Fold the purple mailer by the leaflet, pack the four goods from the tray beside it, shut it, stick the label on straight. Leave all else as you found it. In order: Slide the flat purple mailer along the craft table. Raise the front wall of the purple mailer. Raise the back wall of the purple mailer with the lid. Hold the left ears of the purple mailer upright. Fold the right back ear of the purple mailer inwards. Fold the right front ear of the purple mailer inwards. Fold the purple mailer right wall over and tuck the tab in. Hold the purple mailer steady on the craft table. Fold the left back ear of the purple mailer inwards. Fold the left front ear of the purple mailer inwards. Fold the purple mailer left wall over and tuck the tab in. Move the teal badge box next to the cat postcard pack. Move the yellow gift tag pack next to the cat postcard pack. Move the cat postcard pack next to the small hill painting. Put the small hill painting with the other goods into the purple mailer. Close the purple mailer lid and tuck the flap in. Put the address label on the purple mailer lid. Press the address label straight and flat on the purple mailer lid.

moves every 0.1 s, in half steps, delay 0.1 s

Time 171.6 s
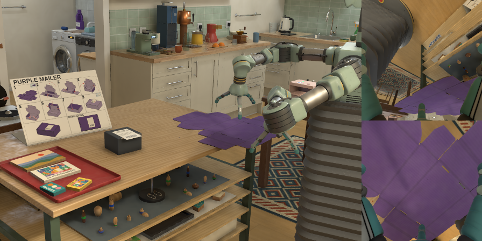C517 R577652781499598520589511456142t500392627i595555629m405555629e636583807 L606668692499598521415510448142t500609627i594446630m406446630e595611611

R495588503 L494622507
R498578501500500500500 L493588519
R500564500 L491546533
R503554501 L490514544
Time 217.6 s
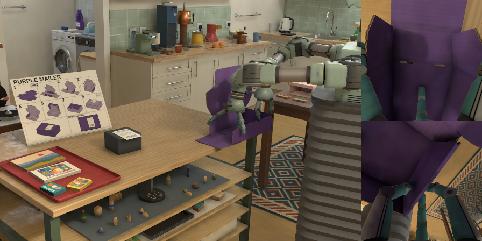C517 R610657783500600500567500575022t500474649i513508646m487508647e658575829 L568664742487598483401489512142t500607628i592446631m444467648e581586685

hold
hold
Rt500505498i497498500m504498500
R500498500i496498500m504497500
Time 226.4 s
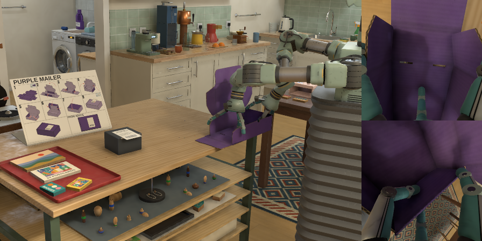C517 R607661782462586533522473594062t500487641i572542647m481509648e644567816 L568664742487598483401489512142t500607628i592446631m443467648e581586685

R501508502
R503512501
R504514503
R504512503
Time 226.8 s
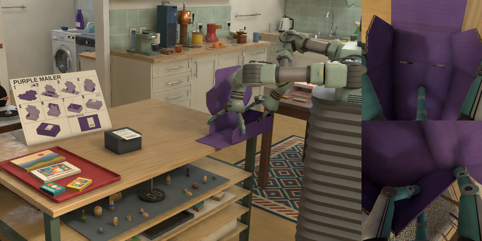C517 R607661782462586533521473594059t500487641i570539648m483509648e644568816 L568664742487598483401489512142t500607628i592446631m443467648e581586685

R504508505
hold
R505504506
R505504506
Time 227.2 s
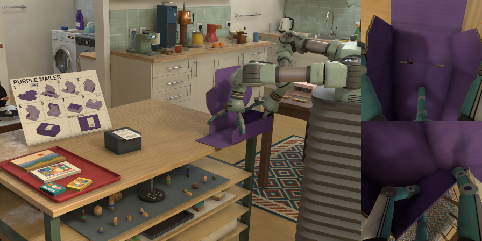C517 R607662782462586533521473594058t500487641i570537648m483509648e644569816 L568664742487598483401489512142t500607628i592446631m443467648e581586685

R506504508
hold
R506504508
hold
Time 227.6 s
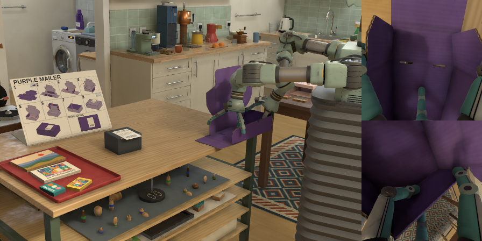C517 R607663782462586533520473594058t500487641i570536648m484509648e644569816 L568664742487598483401489512142t500607628i592446631m443467648e581586685

hold
R505504506
hold
hold
R504490505498508501500i501507498m501500499
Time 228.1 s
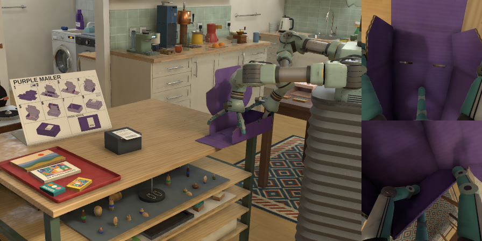C517 R608663782462586533520473594058t500487641i571536648m484509648e644569816 L568664742487598483401489512142t500607628i592446631m443467648e581586685

R504478503496512502500i501512496
R500464500495514503500i500514495
R500460500493514503500
R500470500495512504500i499514496
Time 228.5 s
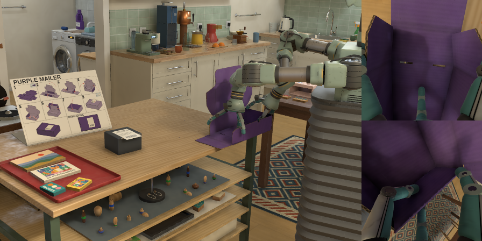C517 R608659782463587533524475594062t500485642i571544645m485509647e645567817 L568664742487598483401489512142t500607628i592446631m443467648e581586685

R498486501i501499501
Ri501493503
Ri500491503
R500500500i499494502
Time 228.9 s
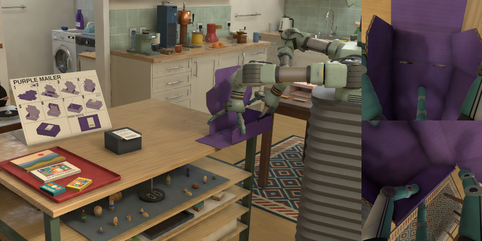C517 R607657782462586533528477593063t500485643i572545645m484509647e646565817 L568664742487598483401489512142t500607628i592446631m443467648e581586685

R500500500500500500500m501500500 L500500500500500500500
Rm502499500
R500498500 Lt500504499i506498496m491495497
Rm502498499 Li506500496m487492495
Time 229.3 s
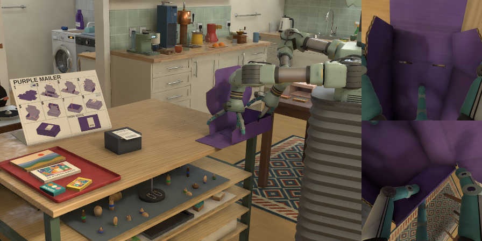C517 R607657782462587533528477593061t500485642i571541646m485509647e645565817 L567664742489598485401490512142t500608628i592445631m445469650e581586684

Lt500503499i506500496m487493495
Rm502497498 Lt500502499i506500495m487493494
R505498497m502496498 Lt500501500m494497496
R505500497500502500500m502496497 Lt500499501i502499498m502501500
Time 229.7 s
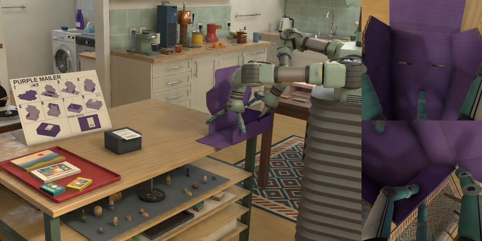C517 R607657782462586533528477593061t500485642i571541646m485509647e646565817 L567664742487598483401489512142t500614625i601444624m431460644e581586685

R505500496m502495497
hold
R503498496
L501498497
hold
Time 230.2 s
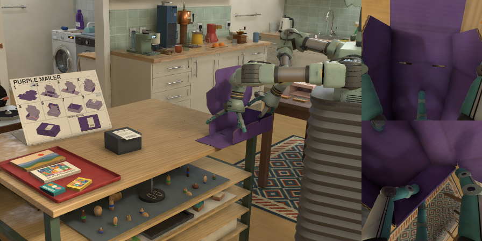C517 R608657782463587533529477593060t500486642i571541646m485509646e645565817 L568664742487598483401489513142t500613625i603442621m434462645e581586685

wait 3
R504498498
R505496497
hold
hold
Lt500498501i495499504m503502502
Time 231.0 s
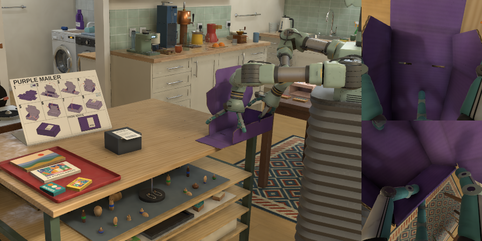C517 R608657782463587533529477593060t500485642i571541646m485508646e645565817 L567664742487598483401489513142t500613625i603442622m434462645e581585685

R502498499 Lt500497502i494498504
Lt500496502i494497504
Li493499505
Li495502505m502501501
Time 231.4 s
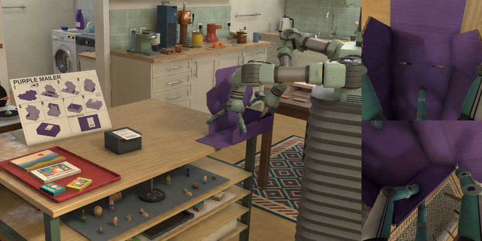C517 R608657782463587533529477593060t500485642i571541646m485508646e645565817 L567664742487598483401489513142t500610627i599439624m436463646e581585685

R501500497502496499500 Lt500501501i498505504m501500501
R501504497502494499500
R501510497
R502514499
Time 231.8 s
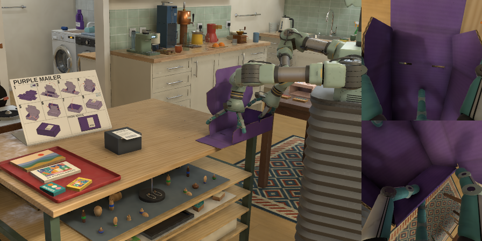C517 R608657782462586533527476593060t500486642i571541646m485508645e645565817 L567664742487598483401489513142t500612626i598443626m437464647e581585685

R502518499
R502520499
R501518497
R501516497m499501502
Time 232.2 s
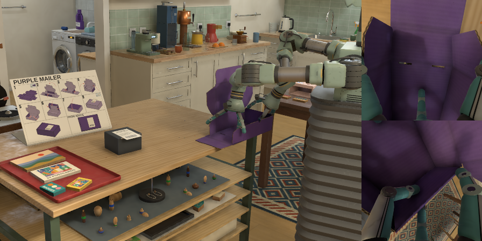C517 R608660782462586533527476593059t500487641i572542646m486508645e645567817 L567664742487598483401489512142t500612626i598443626m437464647e581585685

Ri497498502m499501503
R502510499499500498500i494496503m501499503 Lt500499500i499501501m500500499
Ri490493505m501498502 Lt500498500
Ri487491506 Lt500497501i498502502
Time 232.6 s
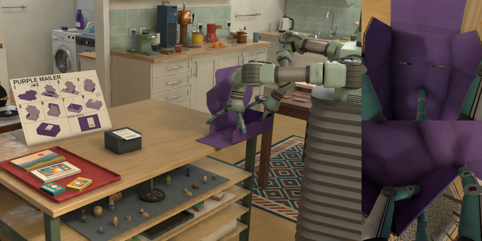C517 R608661782461586534527475593063t500487641i575543645m485510649e644569816 L567664742487598483401489512142t500612626i597444627m438464647e581586685

Ri487492506m502497498
Ri488495505m501497497 Li500501500
Lt500502499i502500498
hold
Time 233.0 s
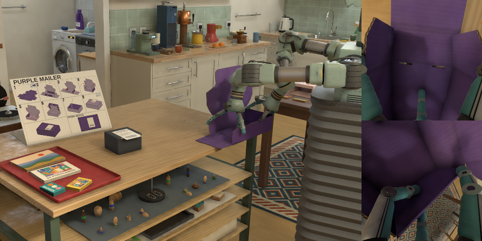C517 R608661782461586534526475593061t500487641i574540646m484509648e644569816 L568664742487598483401490512142t500610627i596445628m438464646e581585685

hold
R504504500498500496500
R505504502
R505504502500498496500
R506504504500496496500
R508504503499496494500
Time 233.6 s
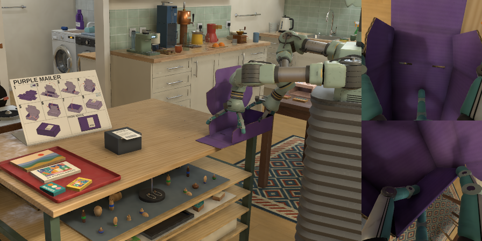C517 R608661782461586534525474593061t500487641i574540646m484509647e644569816 L568664742487598483401490512142t500612626i596445628m438464646e581585685

R508504503499496494500
R509502505m502500500
R509502505500498496500
R507502506501498497500i496501501m503501499
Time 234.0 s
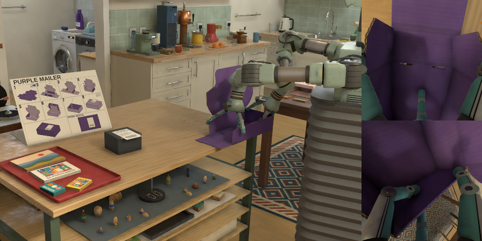C517 R608662782462586533522473594057t500487641i569537648m485509647e644568816 L567664742487598483401489512142t500612626i596446629m438464646e581585685

R508500503501496497500i501504499m503500499
R508500503t500500501i502504498
Rm501498499 Li504496496
hold
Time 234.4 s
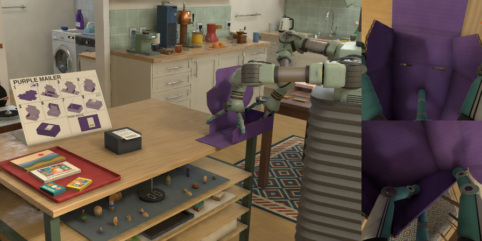C517 R609662783462586533520473594057t500487642i569538648m487509646e644568817 L567664742487598483401489513142t500612626i596445629m437464646e581585685

Lt500500501i504496495
Li499500500m499500501
Li498501502m499501501
Lt500498502i497503504
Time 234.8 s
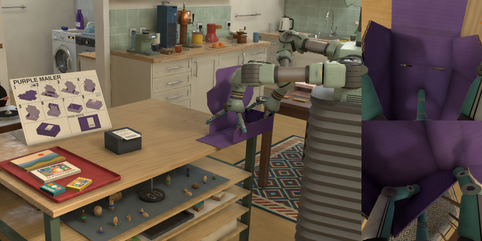C517 R609662783462587533519473594057t500486642i570538647m487509646e645568817 L567664742487598483401489513142t500613625i599441624m437463647e581585685

hold
R502496499500502500500 L503502496
R502484499499508503500 L503508496496500502500
R504472498495512504500 L504514494493498503500
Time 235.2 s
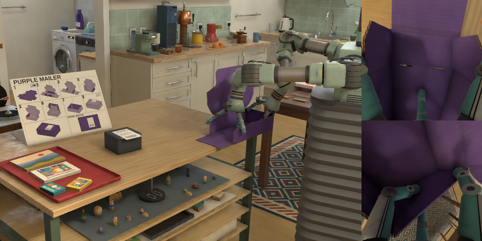C517 R609662783463587533520473594057t500486643i570538647m486509646e645568817 L567664742487598483401489513142t500613626i598443626m437464647e581585685

R503464496494516505500 L504522494491498504500t500499500m500500499
R504466498494516505500 L505526491489498505500t500498500i498502502
R501478497m499499501 Lt500497501i496503504m501500500
Rm498499501 L503526492m502500501
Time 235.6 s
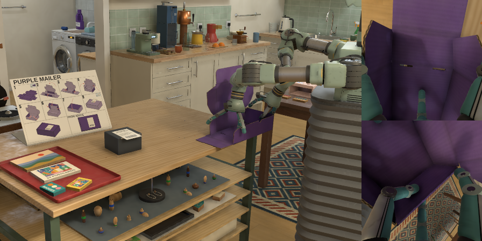C517 R610657783463587533528476593059t500485643i570540647m486509646e646566818 L568664742486597482401489512142t500611626i598444627m436464645e581586686

R499498498 Lt500501500i496502503m503500503
R499502498m499498500 Lt500503499i498500501m506501504
Rm501497499
Rm502496498
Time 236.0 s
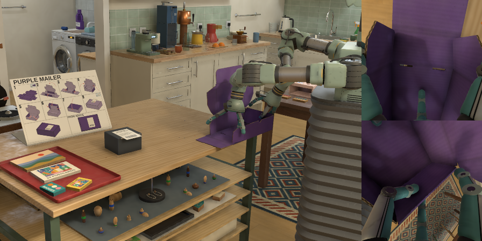C517 R609656782463587534530477593061t500485643i570540647m484510647e646565818 L568664742487598482401489512142t500613625i594446630m437464646e581586686

R500500500
hold
hold
hold
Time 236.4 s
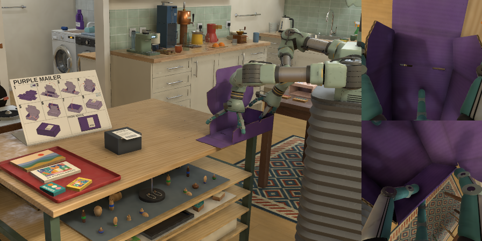C517 R609657782463587534529477593060t500485643i570540647m484509647e646565818 L568664742487598483401489512142t500613625i594446630m437464646e581586685

hold
R498500501
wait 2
R499504503
R501508502
R501512502
R501516502
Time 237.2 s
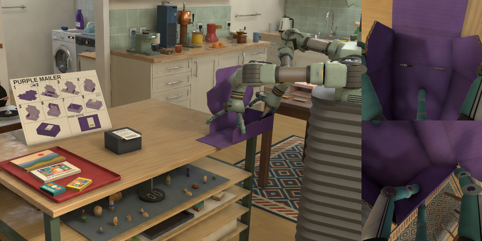C517 R609657783463587533529477593059t500486643i570540647m485509646e646566818 L568664742487598483401489512142t500613625i594446630m437464646e581586685

R501520502
R500520500
R500520500
R500520500i498499501m500501501
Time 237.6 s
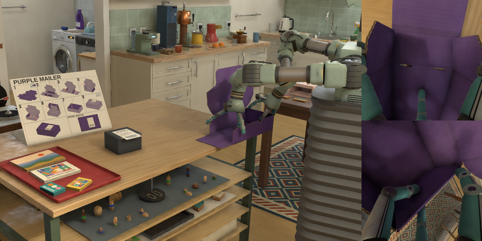C517 R609660783463586534530477593060t500486643i572541646m485508646e646568818 L568664742487598483401489512142t500613625i594446630m437464646e581586685

R500518500i494497503m500502501
Rt500499500i492496503
Rt500501499i490495504
Rt500505498i489494505m500499500
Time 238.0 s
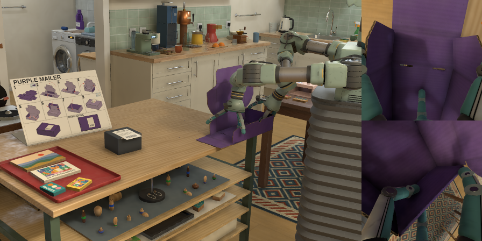C517 R609661782461585535530476592063t500486643i575544644m485510647e645570817 L568664742487598483401489512142t500613625i594446630m437464646e581586686

Rt500507497m500497500
hold
hold
hold
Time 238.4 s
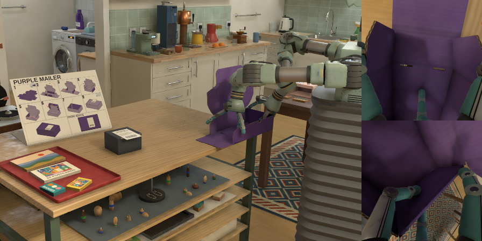C517 R609662782461585535530476592061t500490641i574544644m485509647e644570817 L568664742487598483401489512142t500613625i594446630m437464646e581586686

hold
Rt500509501m507495500
hold
hold
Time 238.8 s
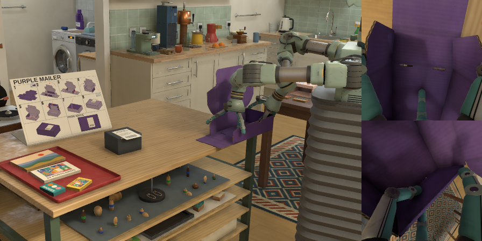C517 R609662782461585535530476592058t500493644i574544644m486509649e644570817 L568664742487598483401489512142t500613625i594446630m437464646e581586686

Ri489494505
Rm505494498
hold
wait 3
R501512506
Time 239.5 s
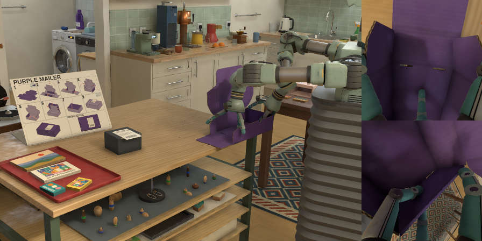C517 R609661782462586535530476592057t500494644i574545644m486510650e644570817 L568664742487598483401489512142t500613625i594446630m437464646e581586686

R498516505
R498518505
R498522505
R500524504
R500524504
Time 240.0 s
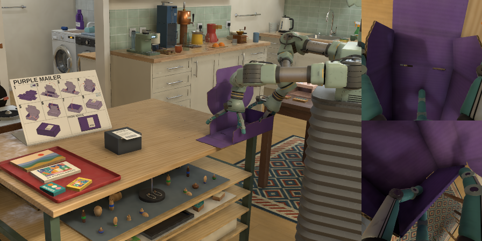C517 R609662782461585535530476592058t500494644i575546644m487511650e644571817 L568664742487598483401489512142t500613625i594446630m436464646e581586686

hold
Lt500497502i505497496m501499501
R501520506 Lt500495503
Lt500494503i505497495m502499501
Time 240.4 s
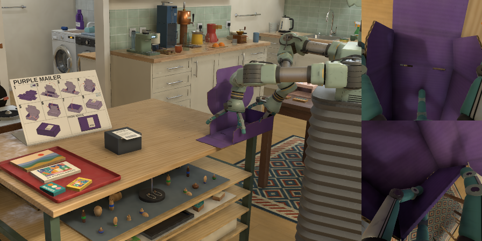C517 R609663782460585536530475592059t500495644i577546643m487512650e644571816 L568664742487598483401489512142t500612626i598443626m436464646e581586686

Lt500495503i501499499m503499501
Lt500498502i498501502m504499501
Lt500502501m505499502
R501520506
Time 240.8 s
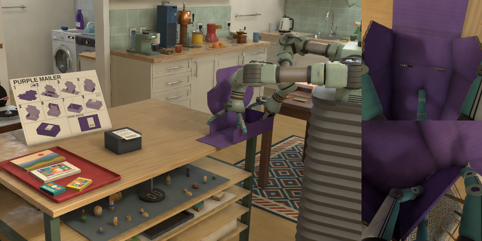C517 R609663782460584536530475592059t500495644i577547643m487512650e643571816 L568664742487598483401489512142t500608628i600442624m436463646e581586686

R500522504
R502526504
R502528504
R502528504494500492500
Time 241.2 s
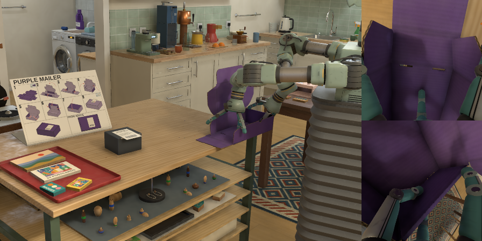C517 R609664782460584536531475592060t500495644i579547642m488513650e643572816 L568664742486598483401488512142t500613626i599442625m436463646e581586686

R502528504
R502528504
hold
hold
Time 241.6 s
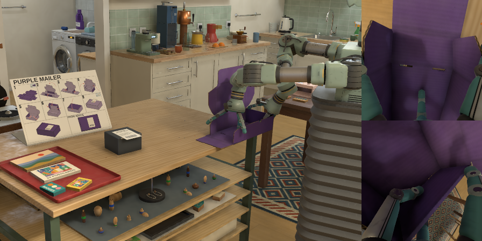C517 R609665782459584537531475592062t500496644i581549640m489513650e642573815 L568664742486598483401488512142t500612627i599442625m436463646e581586686

hold
hold
R502510504t500502499i491494506m501495499
R502494504t500501500i499500500m501500500
R503470505t500498500i501501499m499501500
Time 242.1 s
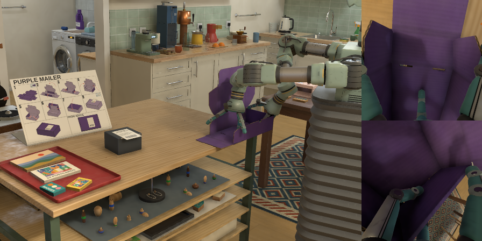C517 R609665782459584537531475592063t500495644i583550639m489513650e642573815 L567664742487598483401488511142t500612627i599443625m436463646e581586686

R504442505t500497500i502501498m497501500
R508420503t500497499i504501497m496502499
R513410499t500488500i505502495m490503498
R511410499t500469501i510504492m478508498
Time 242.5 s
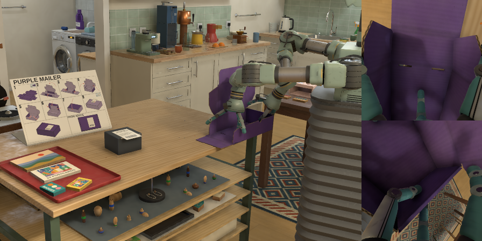C517 R610658782462586534530476592069t500491645i584551637m486515650e645567818 L567664742487598483401489512142t500612627i599442625m437462646e581586685

R510414502497504499500t500452500i511505491m467514498
R516436521485526505500t500464500i508503494m472513498
R524462542470550512500t500482500m483508498
R532482558460568514500i500499500m493503499e595524579
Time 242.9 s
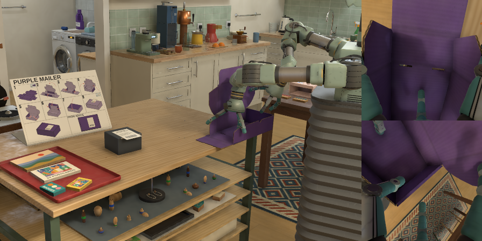C517 R612643784464587533537481591131t500444645i596556628m455528647e655557824 L567664742487598483401489512142t500612627i599443625m437462646e581586685

R533488566457576516500i498499502m498500500
R533490566458578513500
R534490564457580511500i497499502
R534490564459582511500i496497503
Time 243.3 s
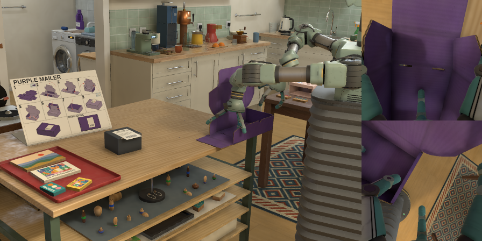C517 R617641793468591526569503573133t500443646i595555629m451529647e668561834 L567664742487598483401489511142t500612627i599443625m437462646e581586685

R532490564460582508500i495496504
R531490567463582506500i494496504
R527490567464582504500i494497504
R521488568465584501500i494497505
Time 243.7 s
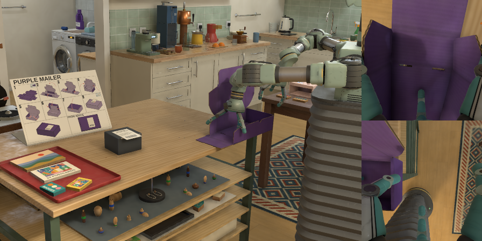C517 R623640804474595517593520530129t500443646i589551634m451529647e686567842 L567664742487598483401489511142t500612627i599443625m437462646e581586685

R513488569465584501500i494497505
R500488571467586500500i494496505e544512508
R488488569468586497500i493496505e524508504
R472488562469586495500i494496505e493504499
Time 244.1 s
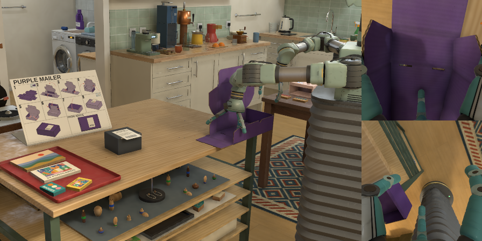C517 R625638817480598508594521472122t500443646i581547640m451529647e698571845 L567664742487598483401489511142t500612627i599443625m437462646e581586685

R457488555470586492500i494496504
R445490548473586490500i494497504
R440492541475586490500t500501500i493497503
R438492538476586487500t500500501i493497502
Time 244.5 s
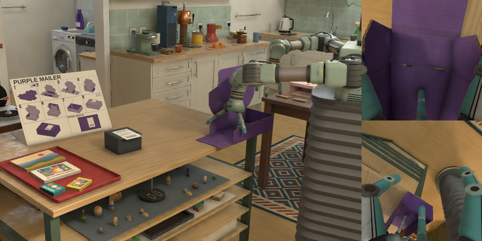C517 R620637826486599500572510432117t500443646i575543644m451529647e695572845 L567664742487598483401489511142t500612627i599443625m438462646e581586685

R439490535476582487500i494496501
R456492525484558490500i494496500
Ri495497500
Rt500500499i495497500
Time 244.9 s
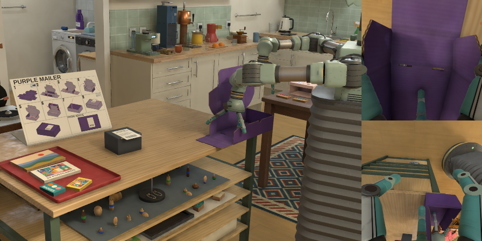C517 R610636832491599491534495406111t500443647i566538647m451529647e685573843 L567664742487598483401489512142t500612627i599443625m438462646e581586685

Ri495497500
R499498498i494497500
Ri494497500
Ri494497500
